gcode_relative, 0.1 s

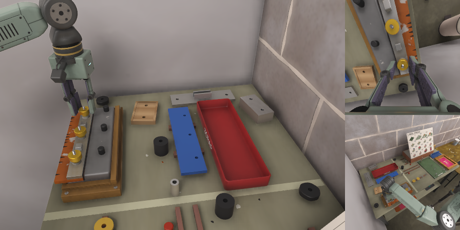R 812 57 81, 0 0 -100, -36 93 0, 32. Base. Camera 391 -442 484, 71 39 -59, 47 -88 -3

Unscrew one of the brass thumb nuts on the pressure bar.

G91 G1 X0.0 Y0.0 Z0.0 A0.0 B0.0 C9.9 S17.9
